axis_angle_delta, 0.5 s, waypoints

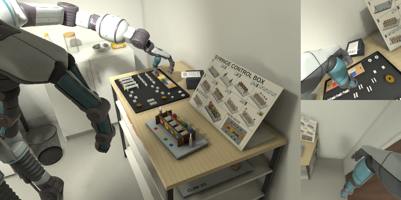R 591 -364 534, 0 0 -100, 100 0 0, 119, tips 21 -14 152, 30 130 154, 6 130 155. L 624 654 118, 1 0 -100, -84 -54 -1, 63, tips 22 -16 154, 34 -99 155, 9 -99 154. Base. Camera 770 -581 729, -16 82 -54, 99 15 -7

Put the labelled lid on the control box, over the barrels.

right position: 0.0 0.0 0.0; rotation: -0.83 0.54 -0.17 0.1
left position: -2.4 9.5 -2.3; rotation: -0.04 0.09 -1.00 1.0; thumb: 0.0 0.0 0.0; index: 0.0 0.0 0.0; middle: 0.0 0.0 0.0
base: 0.0 0.0 0.0
